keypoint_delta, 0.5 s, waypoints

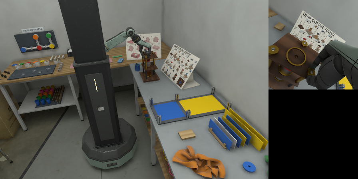R 60 627 1510, 0 100 0, 99 0 12, 9, tips 18 36 148, 21 74 150, 8 53 82, -14 48 73. Base. Camera 885, -4 54 84, 100 7 0

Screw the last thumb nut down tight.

R500500500507500504490500494t506524493i504475491m500501495r500502496 B501500500
